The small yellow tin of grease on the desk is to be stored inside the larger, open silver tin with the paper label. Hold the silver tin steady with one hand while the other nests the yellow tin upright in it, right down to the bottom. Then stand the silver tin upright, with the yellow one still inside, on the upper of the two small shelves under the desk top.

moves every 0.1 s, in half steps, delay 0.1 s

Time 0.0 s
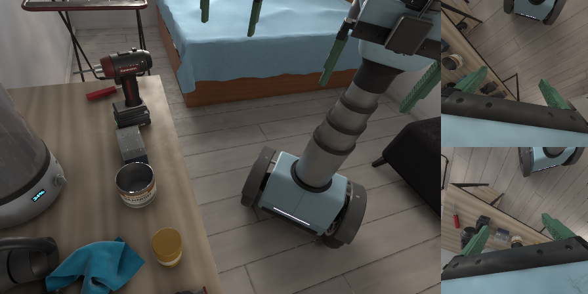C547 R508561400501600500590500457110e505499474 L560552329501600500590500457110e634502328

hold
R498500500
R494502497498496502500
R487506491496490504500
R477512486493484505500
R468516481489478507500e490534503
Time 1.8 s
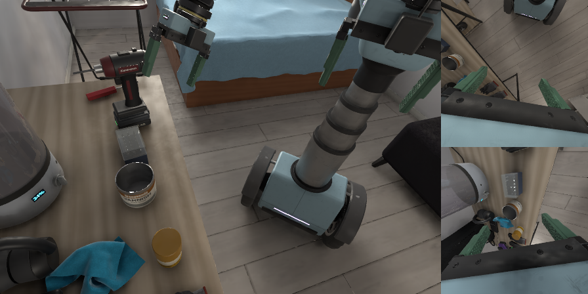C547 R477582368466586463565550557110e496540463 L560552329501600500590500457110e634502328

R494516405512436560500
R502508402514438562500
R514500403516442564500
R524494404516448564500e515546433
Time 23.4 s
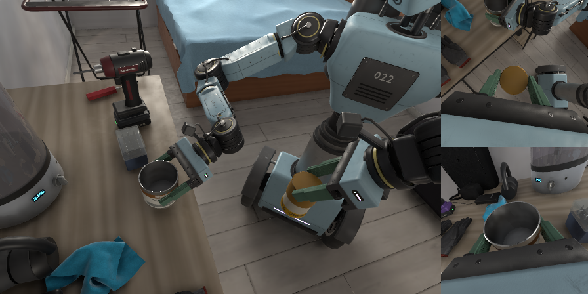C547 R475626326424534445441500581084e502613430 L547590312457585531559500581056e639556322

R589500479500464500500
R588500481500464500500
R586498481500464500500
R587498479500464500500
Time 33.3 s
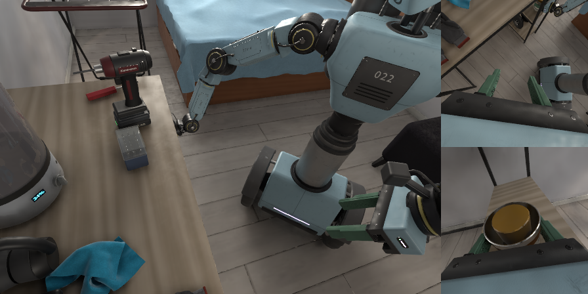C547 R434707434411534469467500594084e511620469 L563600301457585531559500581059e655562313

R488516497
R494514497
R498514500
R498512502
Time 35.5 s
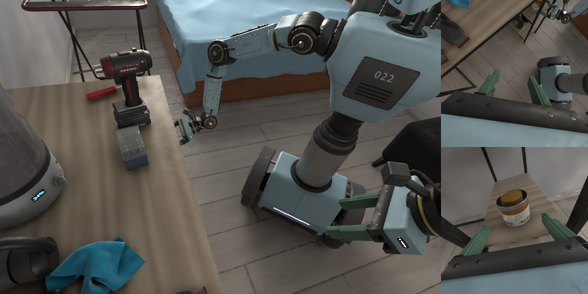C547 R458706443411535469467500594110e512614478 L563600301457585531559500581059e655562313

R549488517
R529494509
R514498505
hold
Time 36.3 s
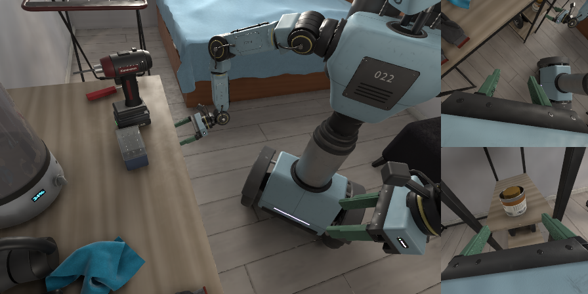C547 R469703447411534469467500594110e512611481 L563600301457585531559500581059e655562313

hold
hold
hold
hold
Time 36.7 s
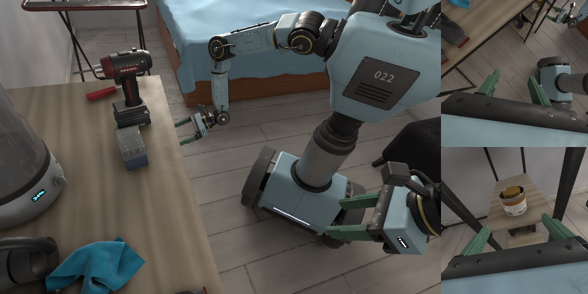C547 R469703447411534469467500594110e512611481 L563600301457585531559500581059e655562313

done
